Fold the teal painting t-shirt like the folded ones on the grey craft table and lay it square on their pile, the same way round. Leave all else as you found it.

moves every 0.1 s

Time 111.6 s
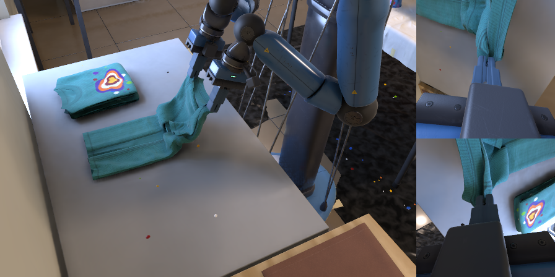C545 R486674490462591482415458469003e530654570 L500674453462591482585542532002e588656435

R524517508504500492500 L523518510504500492500
R521518507504500492500 L521518509504500492500
R518518506503500493500 L518518508503500493500
R516517505503500494500 L515517507503500494500
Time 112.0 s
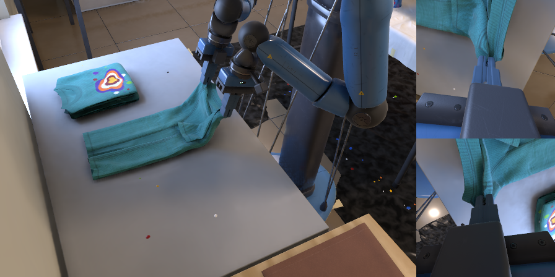C545 R496683494474596488410471467003e528653574 L510683457474596487589529534002e592655431

R515516505502500494500 L513516506503500494500
R513516505502500494500 L512516505503500495500
R512516504502500495500 L512517505502500495500
R512517503503500495500 L512517505502500495500
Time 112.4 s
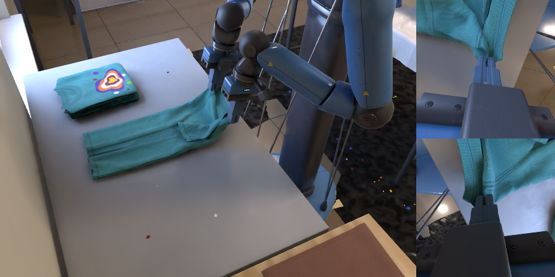C545 R502690496481598491408479466003e528652577 L516691459481598490591521535002e595654429

R511517503502500495500 L510516504503500495500
R509516503502500495500 L509516504503500495500
R509516503502500495500 L509516504502500496500
R508516503502500496500 L508516503502500496500
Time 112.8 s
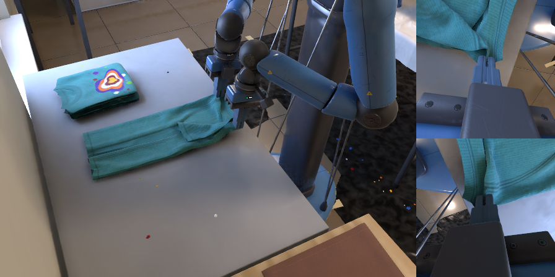C545 R506697497488599494407486465003e527652578 L519697461487599493592514535002e597653429

R507516503502500496500 L507516503502500496500
R507515502501500496500 L506515503502500496500
R506512501501499497500 L505513503
R504509501501499498500 L503510502501500498500
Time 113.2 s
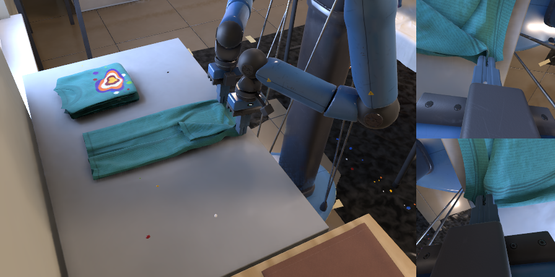C545 R509704498493600496407492464003e528651578 L522704462493600496593508536002e597653428

R502505501 L502505501
hold
hold
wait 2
R500500500 L502500497
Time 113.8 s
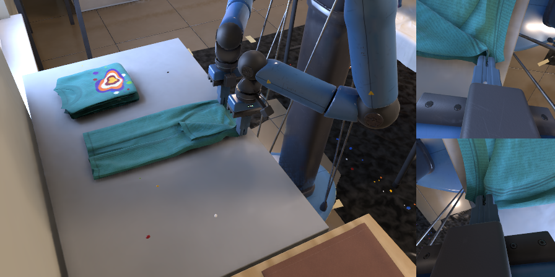C545 R509705498494600497407493464003e528651578 L522705462493600497593507536002e597653429

R500501500 L503501494
R500502501 L504501493
L505501493
R501501501501501499500 L505501493
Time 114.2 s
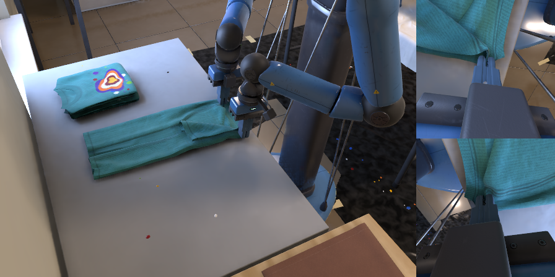C545 R509705498494600497407493464003e528651578 L524706460494600497593507536002e601651429

R501502501 L504501494
R500501501 L502501496500500499500
L501500498
hold
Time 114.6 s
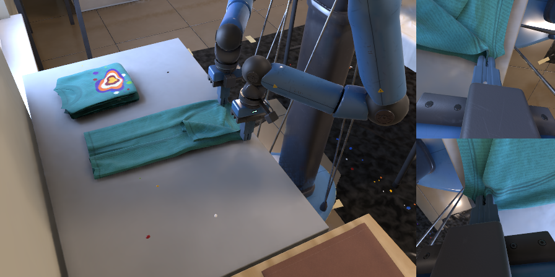C545 R509706498494600497406494465003e528651578 L525706458494600497593507536002e602651429

hold
hold
R500500500500500500521 L500500500500500500522
hold
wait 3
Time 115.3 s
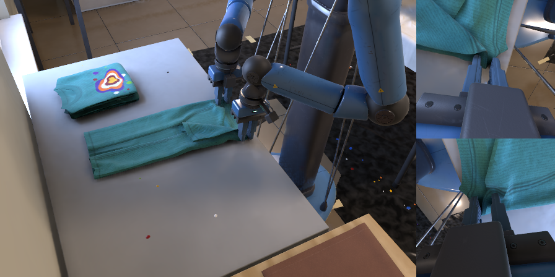C545 R509706498494600497406494465024e528651578 L525706458494600497593507536024e603651429

R500500500
hold
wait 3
R500492500500499502506 L500492500500500501506
R500484500499499503500 L500484500500501502500
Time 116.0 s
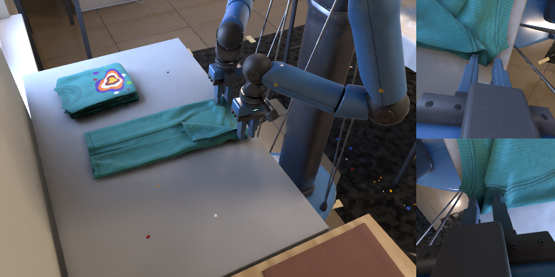C545 R509704498493600497407493465024e527651579 L525704458493600497593507536024e603651429

R500482500499500502500 L500482500499501502500
R499482500499500502500 L499482500499500503500
R495481498498500504500 L495481499498500504500
R490481497497500506500 L490480497497500505500
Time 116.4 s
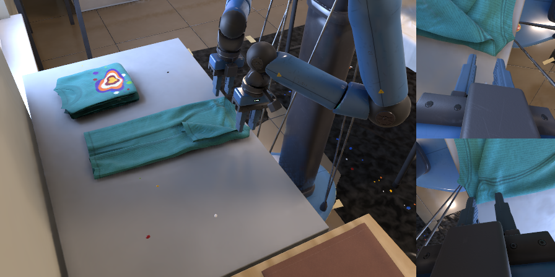C545 R508695498487599494407486465030e526651579 L524695457488599494593513535030e603650427

R482481495497500506500 L482480495497500506500
R478482495498500505500 L479482493497500506500
R485488496499500504500 L486489496
hold
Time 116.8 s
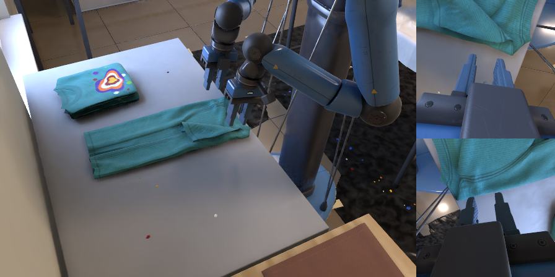C545 R501689496481598491409479465030e528652577 L517689456481598492592521534030e599652430

hold
hold
hold
R488499495500500500504 L487499496500500500504
R475498489500500499500 L473498492
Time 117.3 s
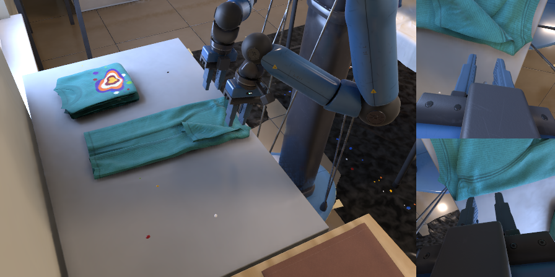C545 R499689495481598491409479465030e529653575 L515689455481598491592521534030e597653432

R463497484 L461497489
R455497481500500499500 L452497487501500499500
R453498480 L450497485
R454498480501500499500 L451497486
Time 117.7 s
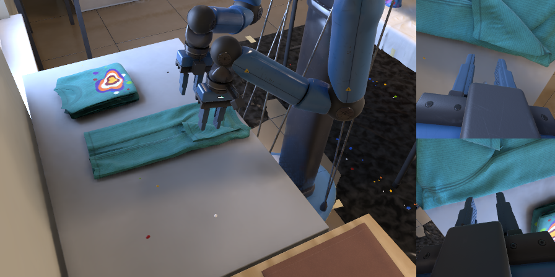C545 R481688487483598491408481465034e530658557 L495688449483598493592519535034e579659442

R456498480 L453498487500500500500
R457499480 L454499487500499499500
R459499482500500500500 L456499487
R460499483500500499500 L458499487500500499500
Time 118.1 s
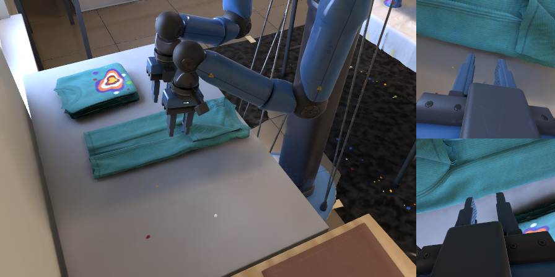C545 R461687479484598492408482465034e519659540 L475687443484598493592518535034e558659444

R462500483501500498500 L460500488501500498500
R463501483501500497500 L461501488501500498500
R464503483501500497500 L461503488501500497500
R464505484502500497500 L462504489502500497500
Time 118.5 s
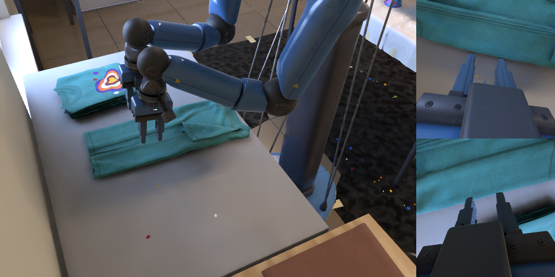C545 R446688472488599494407487465034e505657527 L459688439487599494592514535034e539655443

R465506485502500497500 L464505489502500497500
R467507485501500497500 L465507489501500497500
R468509485501500497500 L466509490501500497500
R468510485502500497500 L467510490502500497500
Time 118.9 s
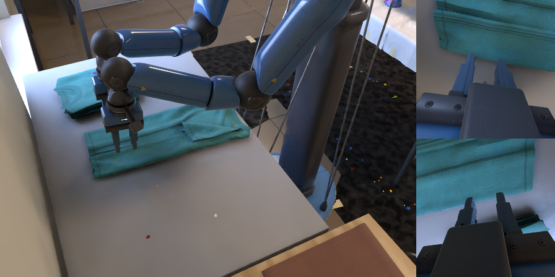C545 R429692465494600497407494464034e492651517 L441692433494600497593507536034e523648441

R469510486502500497500 L468511490502500497500
R471511487501500497500 L470511490502500497500
R477510489501500498500 L476509492501500498500
R484507493501500498500 L484507495501500499500
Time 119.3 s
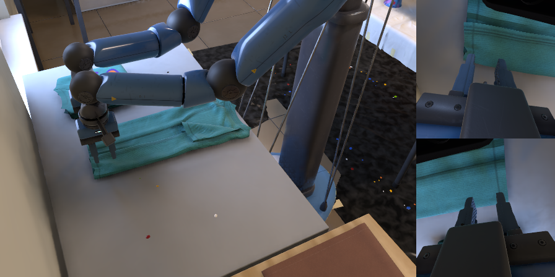C545 R417696459499600499407499464034e479643509 L429696429499600500593501536034e508637438

R493503497 L493504498
R499500499 L499500500500500500500
hold
hold
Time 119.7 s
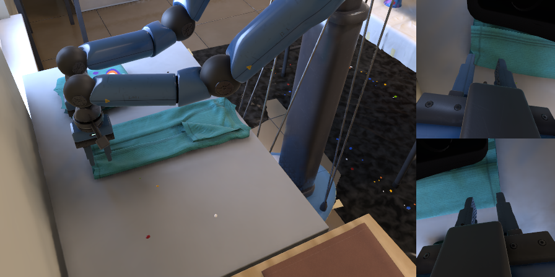C545 R414698458500600500407500464034e477640507 L426697428500600500593500536034e505635437

R500505501 L500505500
R500510502 L500511501
R500512503 L500512501
R500511503500501501500 L500511501
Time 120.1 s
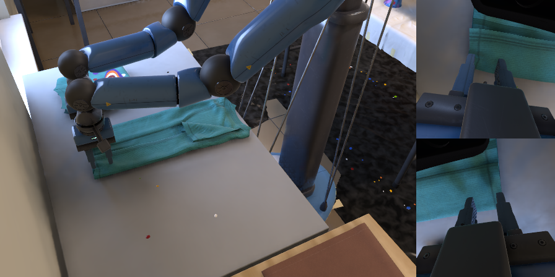C545 R414701459500600500407500464034e477641508 L426701429500600500593500536034e505635437

R501511503 L500511501
R501510502 L501511501
R500506501 L501506501
hold
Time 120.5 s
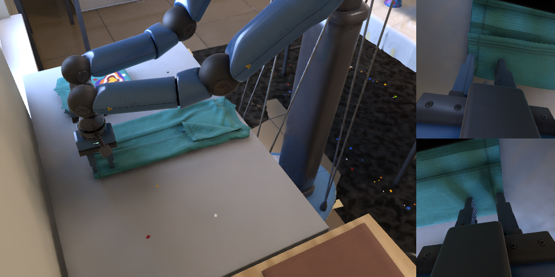C545 R414705460500600500406500465034e478641508 L426705429500600500593500536034e505635437

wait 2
L500500500
R500501500 L500502500
R500502500 L500502500
L500503500
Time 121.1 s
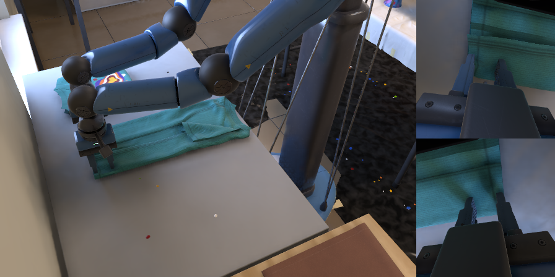C545 R414706460500600500406500465034e478641508 L426706429500600500593500536034e505634437

R500501500 L500503500
L501504500
R500502500
L501504500
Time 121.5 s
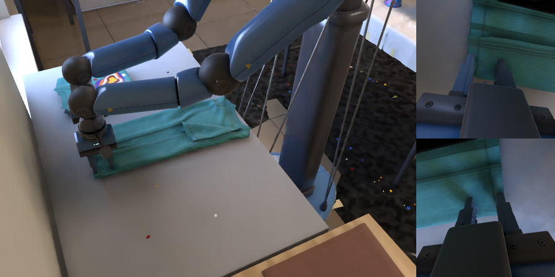C545 R414706460499600500406499465034e478641508 L426706429499600500593501536034e504634437

hold
R500502500
R500503500
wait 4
R500502500500500499494 L501504500500500499493
hold
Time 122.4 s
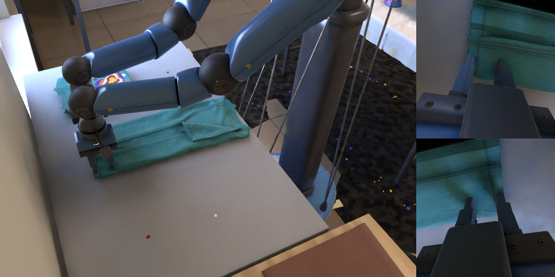C545 R414706460500600500406499465034e477641508 L426706429499600500593501536034e504634437

R500503500500500500494
L501504500500500499504
R501503501500500500497 L501505500500500499508
L501504500500500500490
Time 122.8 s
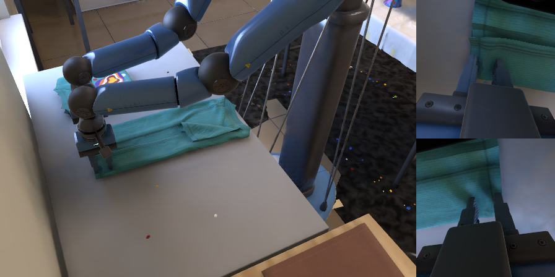C545 R414707460499600499406499465028e478642508 L426706429499600500593501536027e504634437

R500503500 L501504500500500500490
R500503500501500499496 L501504500500500499490
L501504500500500499505
R500503500500500499503
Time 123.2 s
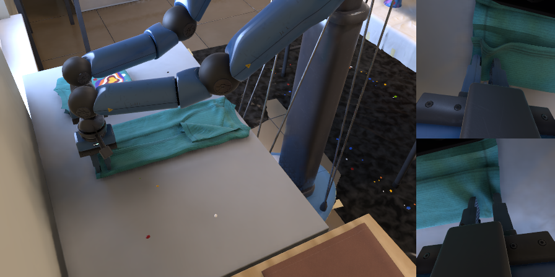C545 R414707460499600500406499465024e478641508 L426706429499600500593501536020e504634437

hold
hold
R501503501500500500496 L501504500500501499494
L501505500
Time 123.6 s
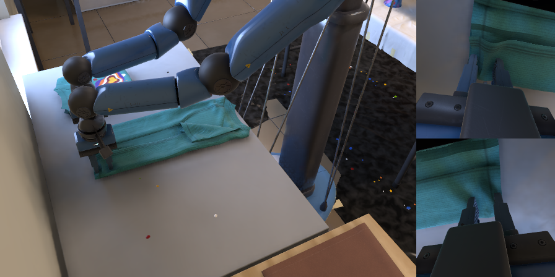C545 R414707460499600499406499465027e478641508 L426706429499600500594500535026e504634437

R500503500
L501504500
hold
L501504500500500499497
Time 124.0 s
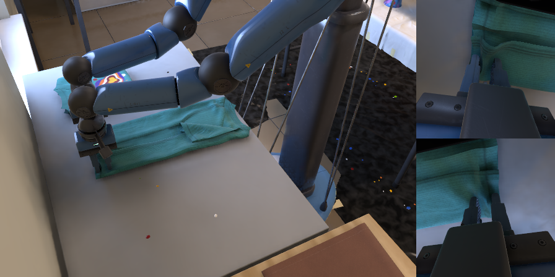C545 R414706460499600499406499465020e478641508 L426706429499600500594500535018e504634437

hold
hold
R500503500501500499493 L501504500500500500495
hold
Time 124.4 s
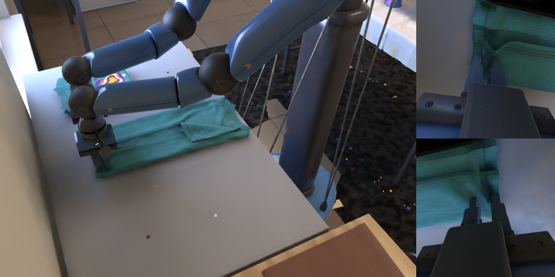C545 R414706460500600500406500465020e477641508 L426706429499600500594501535014e504634437

L501505500
R501504501500500500500
R501504501500500500493 L501504500500500499493
R500503501500500499493 L501504500500500499493
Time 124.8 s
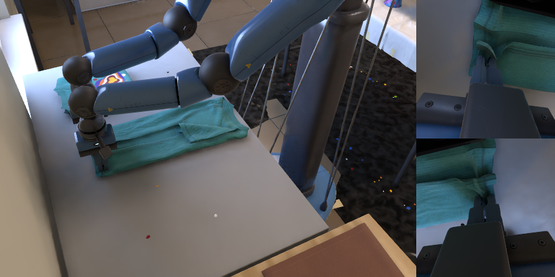C545 R414706460499600500406499465008e478641508 L426706429499600500594501535005e504634437

R500504500 L501505500
hold
hold
hold
hold
R500503500
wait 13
L501504500
hold
L501505500
hold
hold
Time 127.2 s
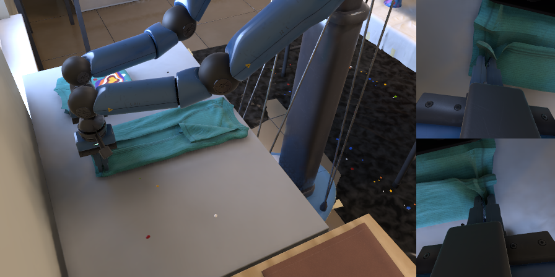C545 R414706460499600500406499465008e477641508 L426706429499600500594501535005e504634437

hold
R500504500 L501504500
hold
L501505500
R501503501
hold
R500504500
hold
R500503500
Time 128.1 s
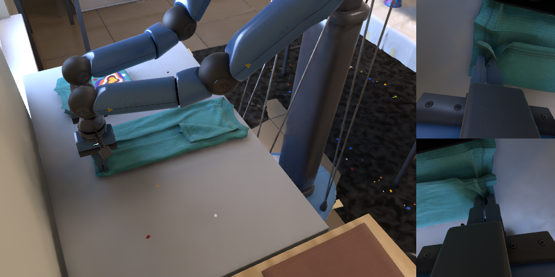C545 R414706460500600500406499465007e477641508 L426706429499600500594501535005e504634437

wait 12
R500502500 L501504500
R500503500
L501505500
hold
hold
R500500500500500501500 L501502500499499500500
R500497500 L502499500
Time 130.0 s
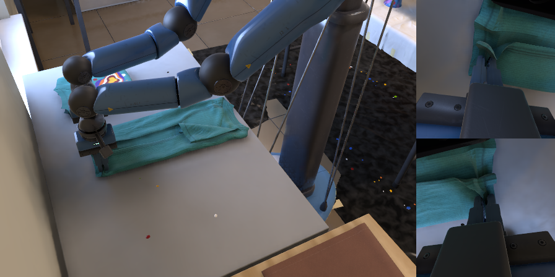C545 R414706460499600500406499465007e478642509 L426706429499600500593501536005e504634437

R501493500499500502500 L502494501499500501495
R501489501499500503500 L502489501498500503500
R502486501499500503500 L503486501498500503500
R503484501499500503500 L504484501498500503500
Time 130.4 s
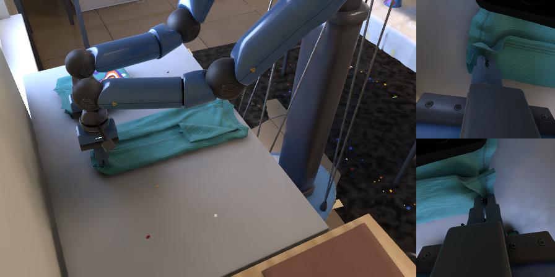C545 R415702460495600498407495465007e481644510 L426702429496600498593505536004e508638438

R504483502498500504500 L504483501498500504500
R504481502497500505500 L504482502498500505500
R506480502497500505500 L506480503497500506500
R507478503497500506500 L508478503497500506500
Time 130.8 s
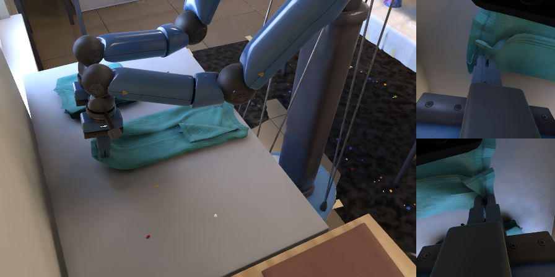C545 R417692461487599494407486465007e485647513 L429693430487599493592515535003e515643440

R509477504497500507500 L509477503497500506500
R511476504497500507500 L510476504497500507500
R513475505497500508500 L513475505496500508500
R516475506496500509500 L517475506495500509500
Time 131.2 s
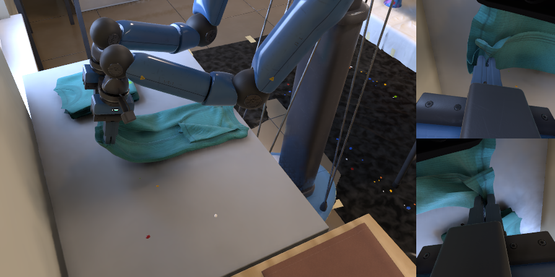C545 R422681463475596489410473466007e493652518 L434682432476596488590527534003e523648442

R520474508496500509500 L520474508495500509500
R522474509496499509500 L522474509496500509500
R523478509496500509500 L522478508496500509500
R522482508496500508500 L522482508496500508500
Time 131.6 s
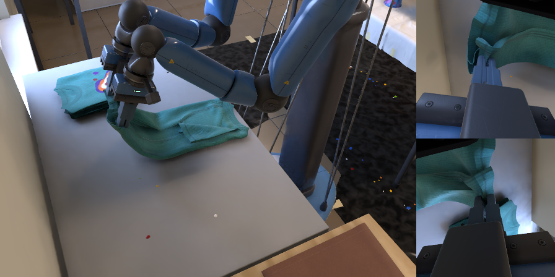C545 R431671466463591483414460468007e503656525 L443672436464592483586540532003e536654445

R521485508497500507500 L521485508496500507500
R520488508497500506500 L521488508497500506500
R520490508498500505500 L520490508498500505500
R520492507498500504500 L519492508498500505500
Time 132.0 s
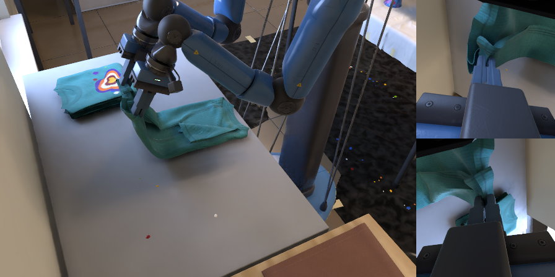C545 R440666470454587479419450470007e512658532 L452666439455587479581550530003e546657446

R517495506498500504500 L517495506498500504500
R512497505498500503500 L512497504498500503500
R506498503 L506498503
hold
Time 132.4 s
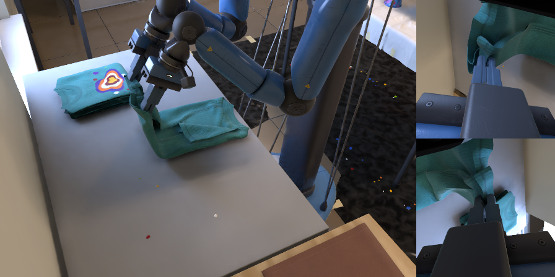C545 R446664472451584477421446471007e517659537 L458664441451584476579554529003e553658446

hold
hold
hold
R501500500
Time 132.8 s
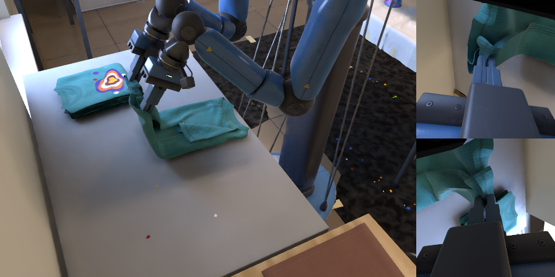C545 R446664472451584477421446471007e517659537 L458664441451584476579554529003e553658446

hold
hold
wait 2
B493500500
B478501500
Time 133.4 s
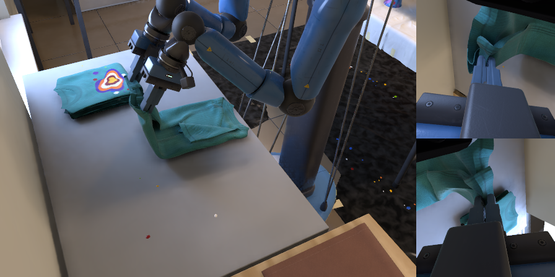C545 R446664472451584477421446471007e518659537 L458665441451584477579554529003e554658446

B463503500
B454504500
B453503500
R503498501500500501500 B461502500
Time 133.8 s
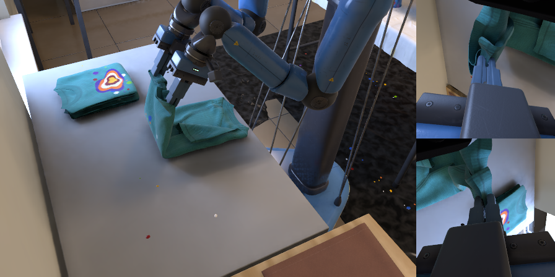C545 R465663479451584477421446471007e535659544 L477664449451584476579554529003e571658453

B477502500
hold
hold
R494503497
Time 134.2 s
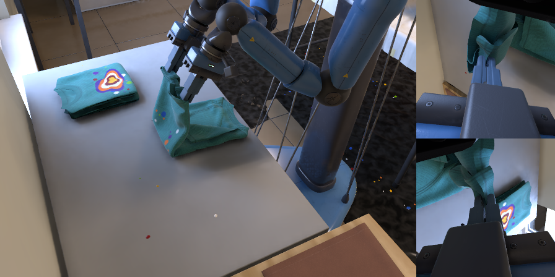C545 R470664481450584477421446471007e541659546 L482664451451584476579554529003e577658455

hold
hold
hold
hold
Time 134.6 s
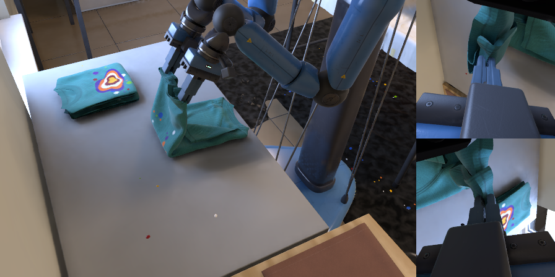C545 R469664481450584477421446471007e540659546 L482664451451584476579554529003e576658455

hold
hold
hold
hold
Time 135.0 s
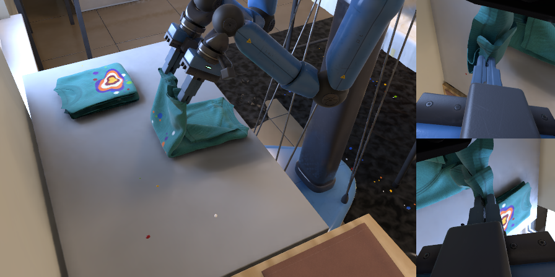C545 R469664481451584477421446471007e540659546 L481664450451584477579554529003e576658455

hold
hold
hold
R505500502499500501500 L505500501499500501500
